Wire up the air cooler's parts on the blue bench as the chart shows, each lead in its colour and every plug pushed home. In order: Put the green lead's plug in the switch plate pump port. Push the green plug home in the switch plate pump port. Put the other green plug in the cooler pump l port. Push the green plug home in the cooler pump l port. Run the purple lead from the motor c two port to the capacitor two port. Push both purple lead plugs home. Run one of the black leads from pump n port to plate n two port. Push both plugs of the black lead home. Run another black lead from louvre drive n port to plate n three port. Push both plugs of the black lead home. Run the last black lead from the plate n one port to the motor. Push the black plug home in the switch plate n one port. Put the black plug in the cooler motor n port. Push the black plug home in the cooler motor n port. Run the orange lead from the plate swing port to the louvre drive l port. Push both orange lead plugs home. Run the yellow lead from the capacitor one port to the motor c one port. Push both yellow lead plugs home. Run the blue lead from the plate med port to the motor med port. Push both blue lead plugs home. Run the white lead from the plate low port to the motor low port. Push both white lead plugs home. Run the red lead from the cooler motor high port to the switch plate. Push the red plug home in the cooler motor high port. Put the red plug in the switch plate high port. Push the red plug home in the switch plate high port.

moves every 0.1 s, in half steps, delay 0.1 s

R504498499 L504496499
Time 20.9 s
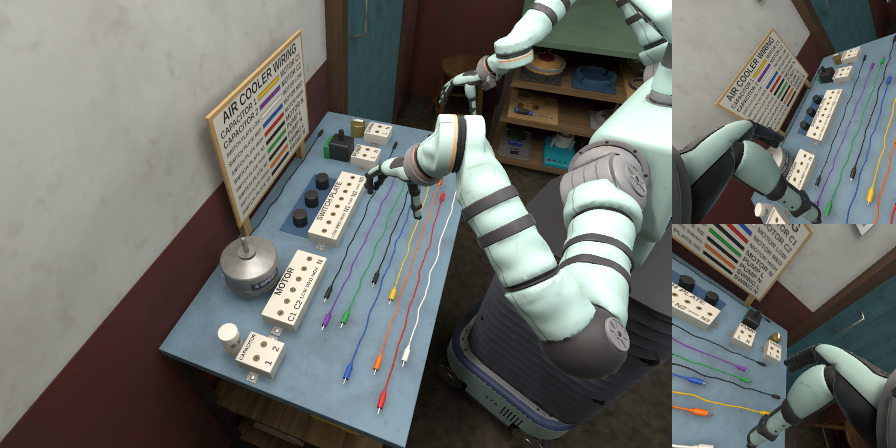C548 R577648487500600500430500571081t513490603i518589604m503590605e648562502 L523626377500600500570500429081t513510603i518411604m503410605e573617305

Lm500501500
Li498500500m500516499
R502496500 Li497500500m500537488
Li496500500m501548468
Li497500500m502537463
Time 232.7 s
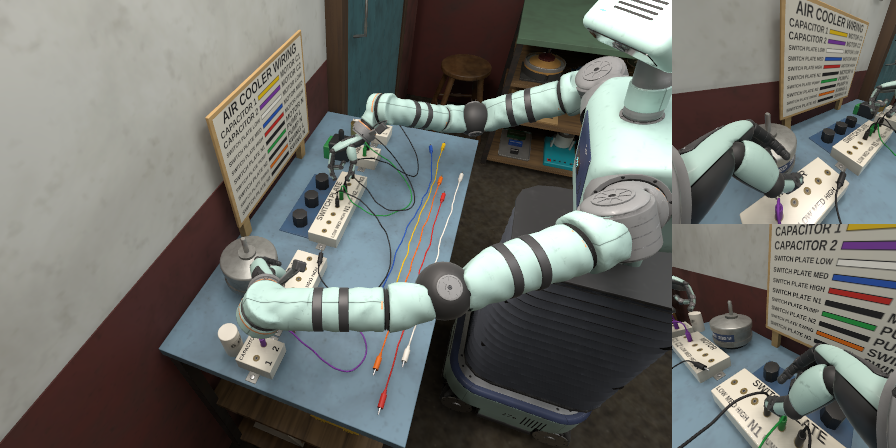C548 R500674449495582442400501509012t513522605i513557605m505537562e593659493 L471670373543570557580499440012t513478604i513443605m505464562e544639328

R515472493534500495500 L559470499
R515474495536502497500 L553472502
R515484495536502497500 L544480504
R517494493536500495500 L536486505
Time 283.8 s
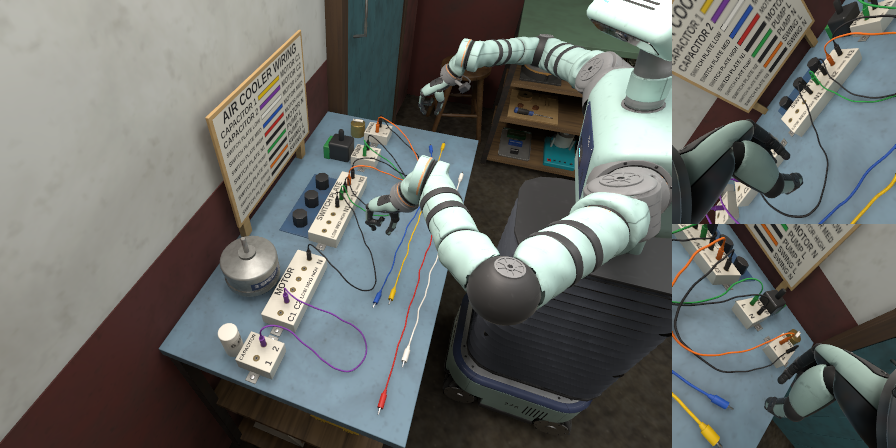C548 R572675523514599509405511530012t512522604i513557605m506536562e652638550 L523675397500599486591494459012t512478604i513443605m505464563e555616321

R541530482525504491500 L524532432474496511500
R536540485521504492500 L520540443477496509500
R530546488519504492500 L515544452481496508500
R526542489517502493500 L514544459483496507500
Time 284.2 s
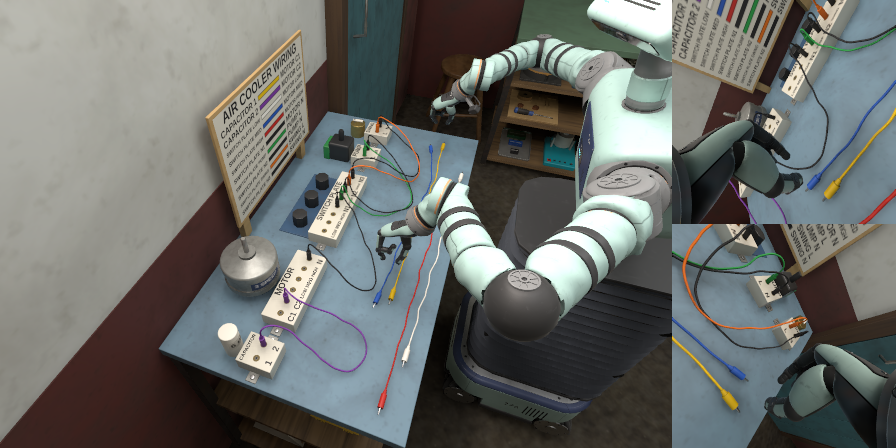C548 R579682521519595524406510534012t512522604i513557605m506536562e652639549 L527682385494596472592494462012t512478604i513443605m505464563e558616317

R520532490511502494500 L512532469487498507500
R515520493507502497500 L510520480491498504500
R507508497 L506508491
R504500497502500500500
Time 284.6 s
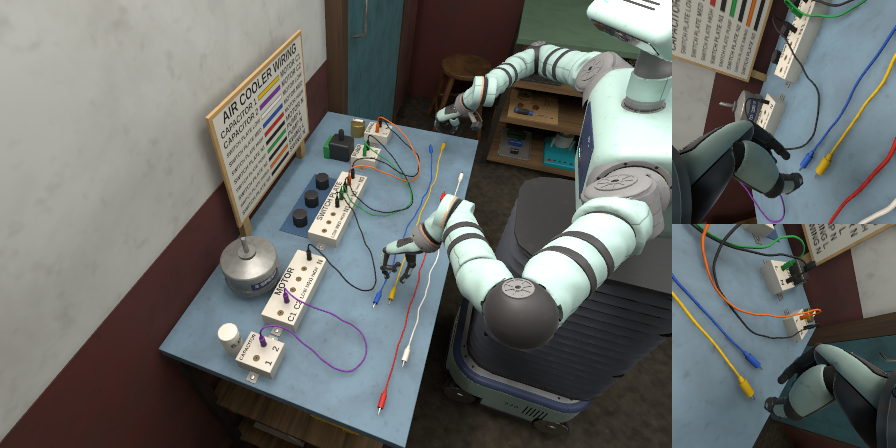C548 R583688519522592531407510536012t512522604i513557605m506536562e650644548 L529688379491593463593495464012t512478604i513443605m505464563e559620316

R502498500
hold
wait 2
L500498500
hold
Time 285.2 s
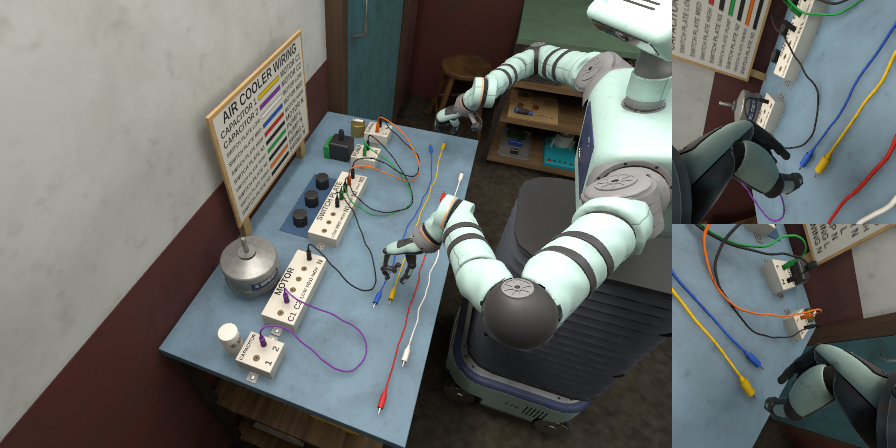C548 R583688519523592532407510536012t512522604i513557605m506536562e650644548 L529688379492593463593494465012t512478604i513443605m505464563e559620316

hold
L502498500
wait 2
Le502514498
Le507534493
Le512552488
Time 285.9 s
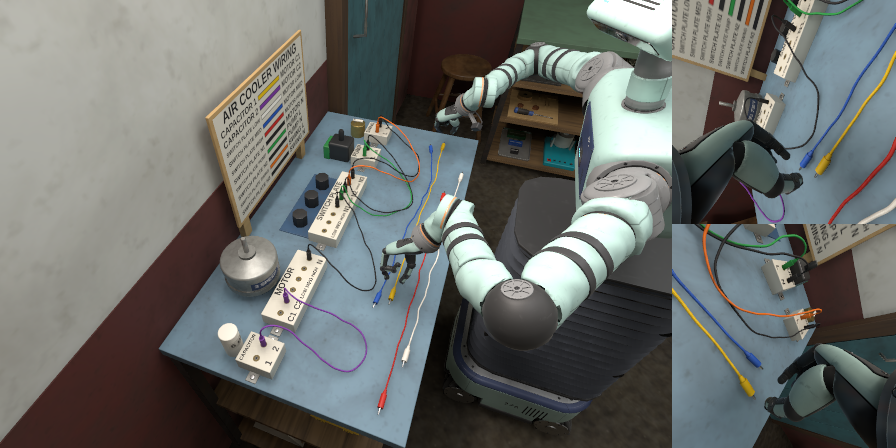C548 R583689519523592532407510536012t512522604i513557605m506536562e650645548 L529689379492593463593494465012t512478604i513443605m505464563e559624315

L502498500e516562487
L502498500500500502500e518566490
Le521572494
Le524582497
